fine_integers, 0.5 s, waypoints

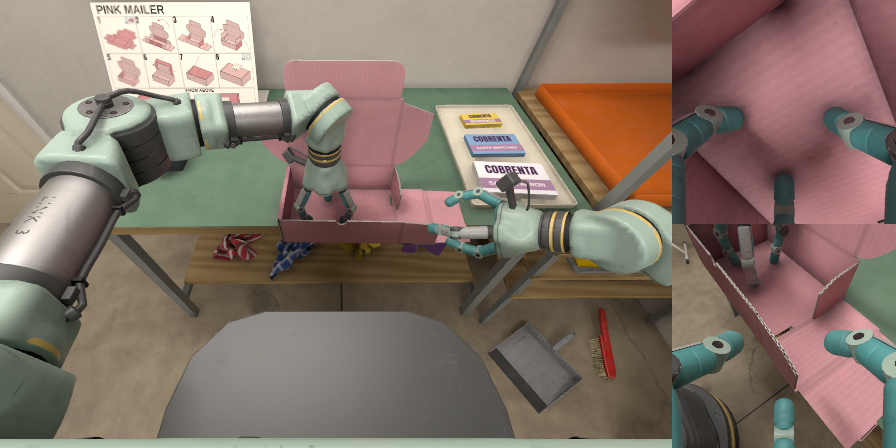R 434 -207 91, 50 68 -53, 54 -73 -42, 69, tips 0 -43 146, 37 21 147, -37 21 147. L 530 20 18, -1 0 -100, 100 -5 -1, 69, tips 0 42 147, 37 -21 147, -37 -21 146. Base. Head 0 52. Camera 97 -2 526, 61 0 -79, 0 -100 0
43440,-20679,9075,-22500,-4717,-9407,6947,0,-4256,14610,3730,2124,14655,-3698,2141,14686,53033,1961,1760,-22656,-21651,32,6864,0,4231,14664,3690,-2113,14682,-3660,-2085,14649,0,0,0,-1,9077

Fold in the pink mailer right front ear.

47364,-16053,8797,-22147,-6094,-8595,6928,0,-4225,14614,3698,2116,14652,-3735,2149,14673,53072,1987,708,-22716,-21710,-4,7329,0,4280,14698,3587,-1980,14732,-4387,-2300,14738,15,0,-4,-4,9076
